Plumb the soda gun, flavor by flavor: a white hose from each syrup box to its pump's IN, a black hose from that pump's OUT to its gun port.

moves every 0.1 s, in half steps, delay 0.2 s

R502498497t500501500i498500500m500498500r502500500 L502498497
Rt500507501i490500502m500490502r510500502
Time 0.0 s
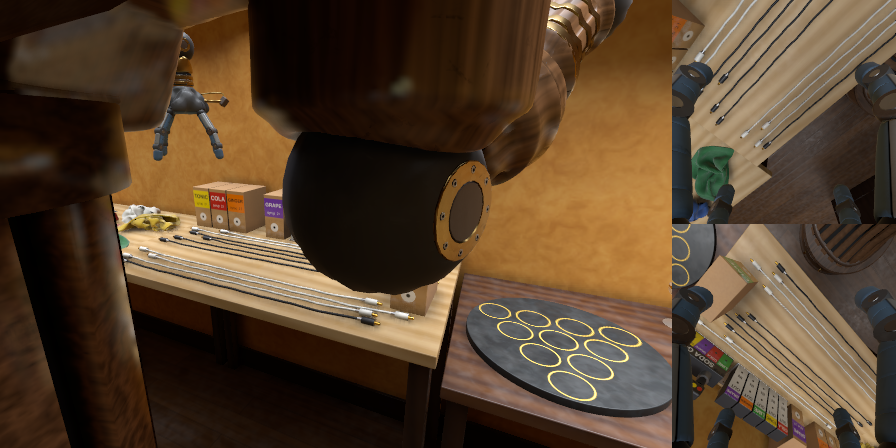C517 R502503442500600500408500540195t500390679i609500679m500609679r391500679e576462374 L388520505500600500592500460195t500610679i610500679m500390679r390500679e322469426

Rt500535509i478500506m500478506r522500506
Rt500535508i478500505m500478505r522500505
Rt500536505i477500504m500477504r523500504
Rt500521500i477500502m500477502r523500502
Rt500515499i477500501m500477501r523500501
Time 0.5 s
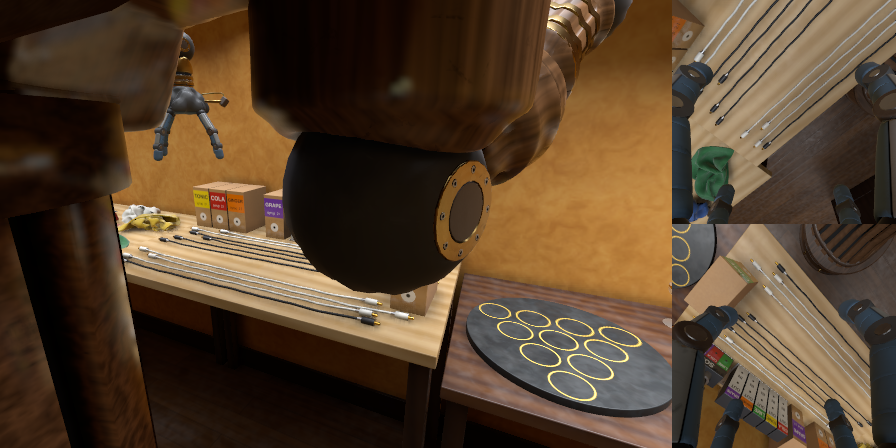C517 R502503442500600500408500540139t500427687i586500684m500586684r414500684e576462374 L389520505500600500592500460195t500610679i610500679m500390679r390500679e323469426

Rt500512498i477500500m500477500r523500500
Rt500512496i478500498m500478498r522500498
Rt500513495i478500497m500478497r522500497
Rt500512494i479500496m500478495r521500496
Ri482500496m500479494r518500496
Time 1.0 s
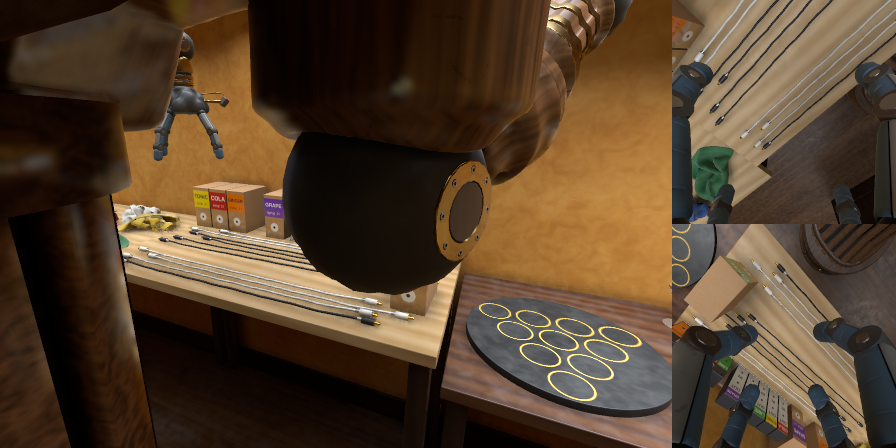C517 R502503442500600500408500540082t500450683i552500684m500552684r448500684e576462374 L389520505500600500592500460195t500610679i610500679m500390679r390500679e323469426

Ri484500497m500479493r516500497
Ri487500497m500480491r513500497
Rm500481491
Ri496500499m500481490r504500499
R502498494m500482489
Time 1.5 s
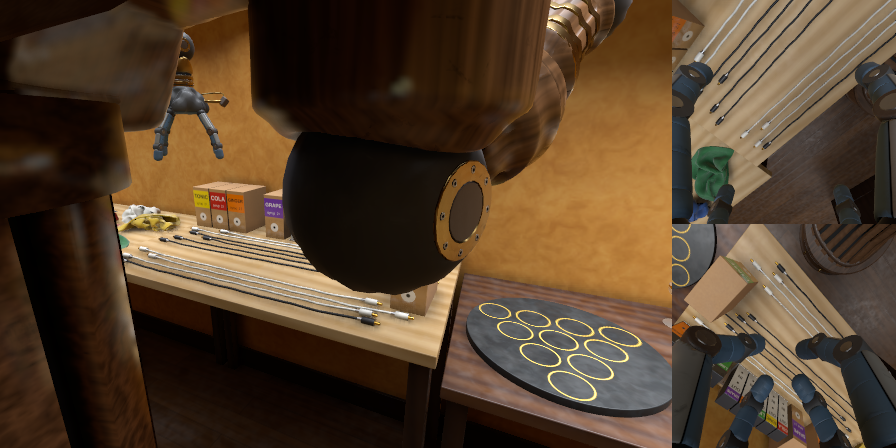C517 R502503442500600500408500540043t500458679i529500679m500521673r471500679e576462374 L389520505500600500592500460195t500610679i610500679m500390679r390500679e323469426

Rm500483488
R502498494m500484487
Rm500485486
Rm500486485
Rm500487485
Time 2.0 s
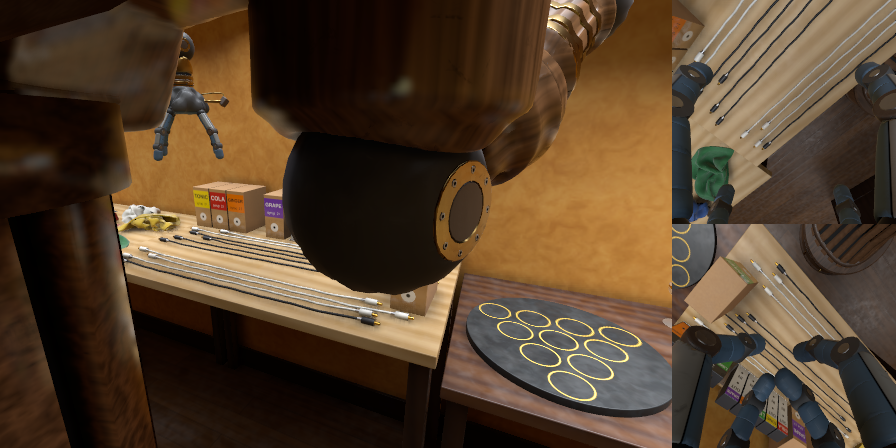C517 R502503442500600500408500540018t500458679i528500679m500495655r472500679e576462374 L389520505500600500592500460195t500610679i610500679m500390679r390500679e323469426

Rm500488484 Li507500497r493500497
Rm500489483 Li519500491r480500491
Rm500490483 Li526500487r474500487
Rm500493484 Li523500487r477500487
Rm500496487 Li516500489r484500489
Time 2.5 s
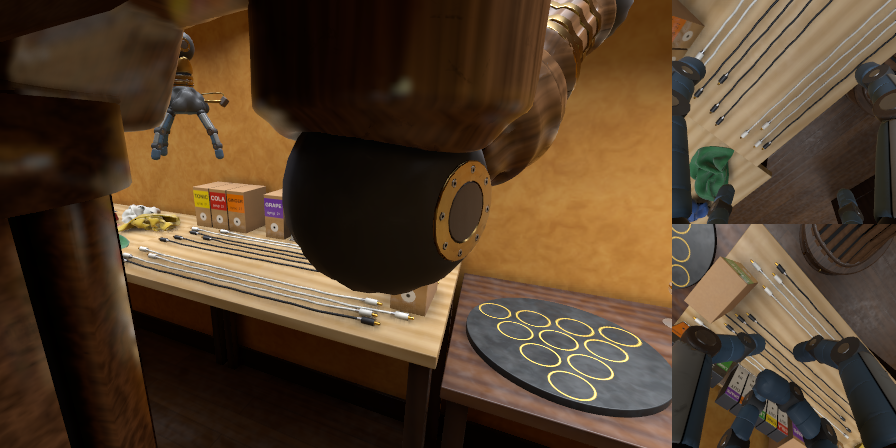C517 R502503442500600500408500540000t500458679i528500679m500477631r472500679e576462374 L389520505500600500592500460195t500610679i626500672m500390679r373500672e323469426

Rm500499490 Li512500490r489500491
Rm500500492 Lr493500493
Rm500501494
Lr496500496
Lr497500497
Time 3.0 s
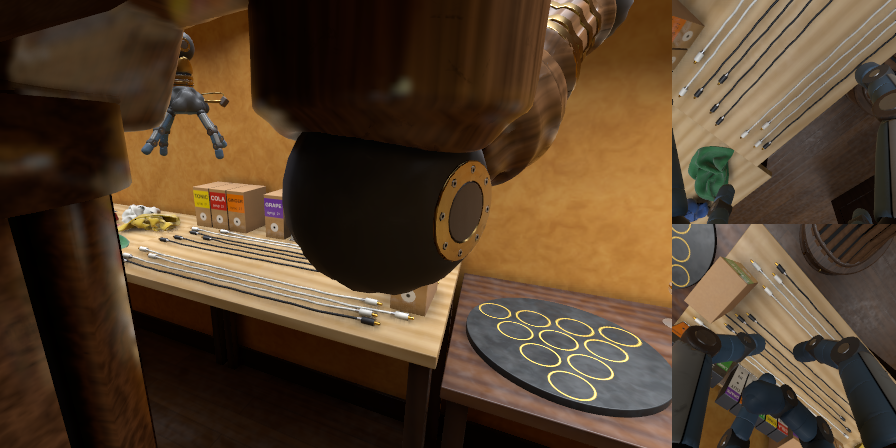C517 R502503442500600500408500540000t500458679i528500679m500474615r472500679e576462374 L389520505500600500592500460195t500610679i645500658m500390679r358500661e323469426

Lr497500497
Re499498504 Le503498507
R502500497e501496506 Lr497500497e501496506
Re503496507 Lr497500497e500496507
Re503496507 L501500496r497500497e500496507
Re503492507 Le500492507
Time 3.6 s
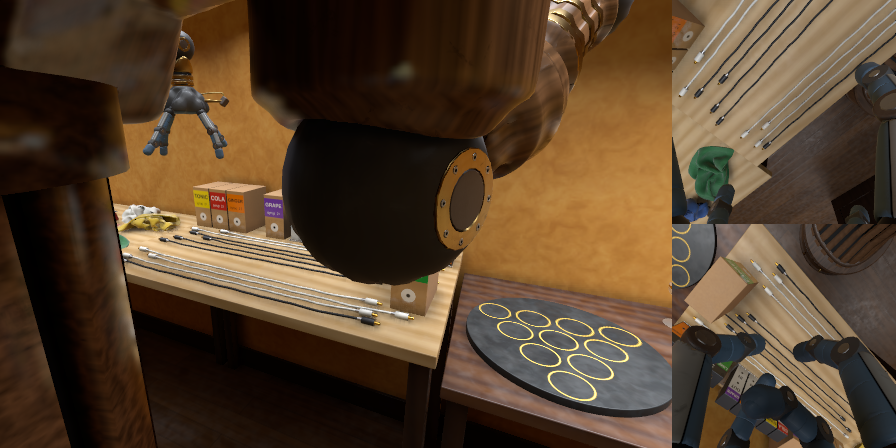C517 R502503442500600500408500540000t500458679i528500679m500475613r472500679e577460374 L389520505500600500592500460195t500610679i646500658m500390679r361500664e322467427

Re503492507 Le500492507
Re504490505 Le500490507
R501500496e504488505 Lr494500495e500490507
Re506488506 Le499488509
Re504488508 Le499486509
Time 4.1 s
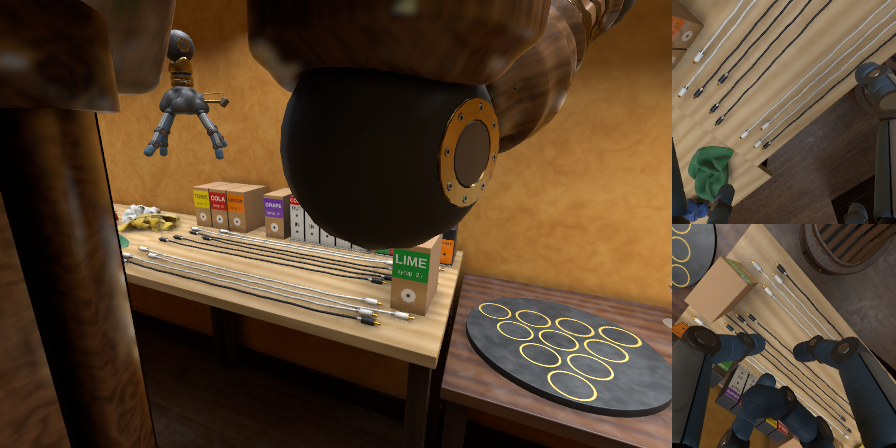C517 R502503442500600500408500540000t500458679i528500679m500475613r472500679e578457374 L389520505500600500592500460195t500610679i646500657m500390679r363500665e321464427

R501500498e506486506 Lr495500496e499486509
Re506484506 Lr495500496e499486509
Re506484506 L499498497r495500496e499484509
Re506486506 Lr496500496e499484509
Re506486506 Lr497500497e499486509
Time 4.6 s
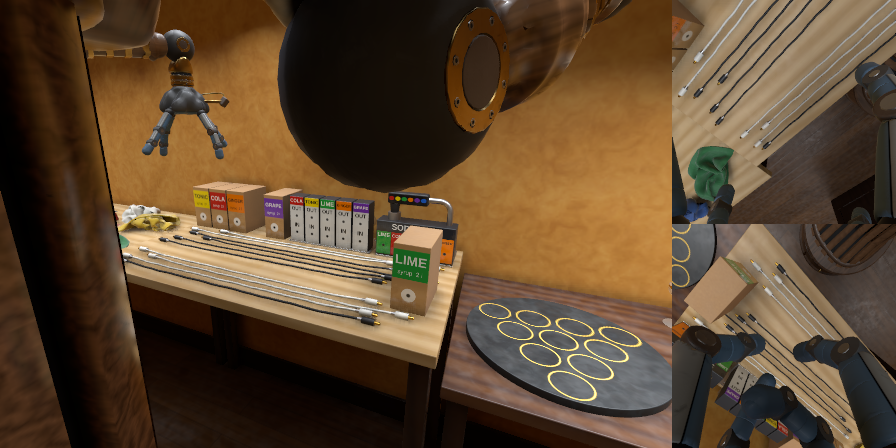C517 R502503442500600500408500540000t500458679i528500679m500475613r472500679e580452375 L388520505500600499592500460195t500610679i646500657m500390679r357500660e319459427

Re506484506 L502498497e499484509
Re506484506 Le499484509
Re506484506 Le499484509
Re506484506 Le501484510
Re504482508 Le502482508
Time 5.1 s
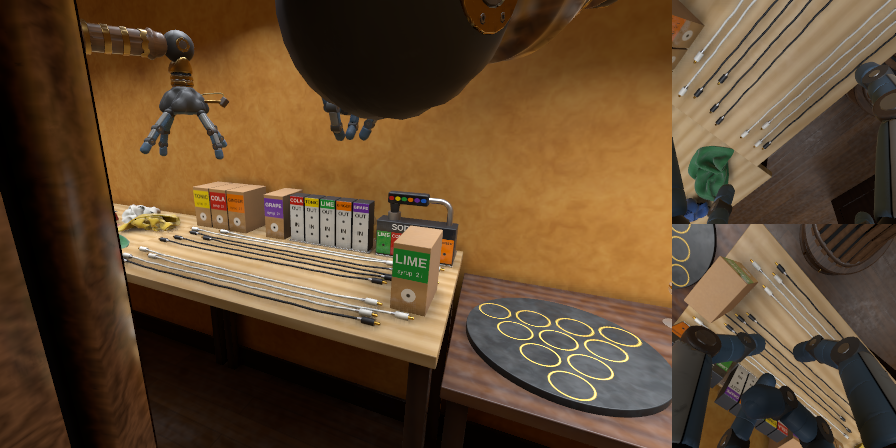C517 R502504442500600500408500540000t500458679i528500679m500475613r472500679e582447376 L389520505500600499592500460195t500610679i646500657m500390679r354500658e318454428

Re503482507 Le502482508
Re503484507 Le502484508
Re503484507 Le502484508
Re503482507 Le502484508
Re503482507 Le502484508
